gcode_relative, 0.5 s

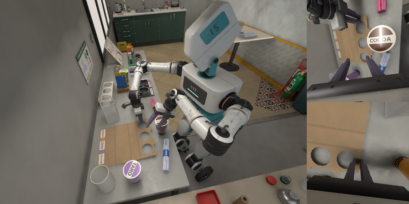R 439 -195 26, -9 2 -100, -26 -97 0, 18. L 434 10 176, 53 -14 -84, -81 22 -54, 64. Base. Camera 644 498 862, -31 -67 -68, -89 46 -5

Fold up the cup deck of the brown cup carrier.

T1 G91 G1 X10.6 Y-3.0 Z54.5 A3.4 B12.2 C0.4 S15.0
